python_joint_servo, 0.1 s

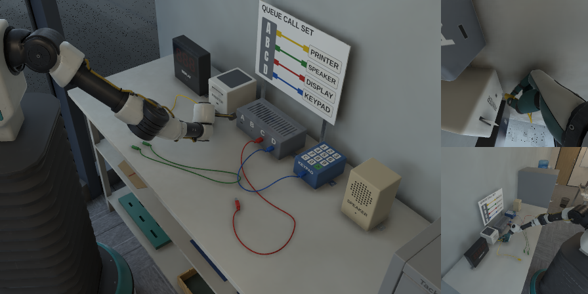R joints -13 49 51 -44 29 -86, 393 -620 41, 99 -8 -5, -4 12 -99, 0, tips 18 38 124, 16 56 126, 7 45 63, -11 43 56, -22 42 51. Torso joints 408. Base. Camera -1094 -587 1119, 76 -4 -65, -5 -100 0
arm.servo_j([-0.229, 0.852, 0.883, -0.767, 0.498, -1.501])
arm.gripper.move(0.000)
arm.move_thumb(0.018, 0.038, 0.124)
arm.move_index(0.016, 0.056, 0.126)
arm.move_middle(0.007, 0.045, 0.063)
arm.move_ring(-0.011, 0.043, 0.056)
arm.move_little(-0.022, 0.042, 0.051)
torso.move(0.408)
base.move(0.000, 0.000, 0.000)

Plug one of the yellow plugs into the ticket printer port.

arm.servo_j([-0.229, 0.853, 0.885, -0.772, 0.498, -1.493])
arm.move_thumb(0.018, 0.047, 0.121)
arm.move_index(0.018, 0.045, 0.122)
arm.move_ring(-0.011, 0.043, 0.055)
arm.move_little(-0.021, 0.041, 0.051)
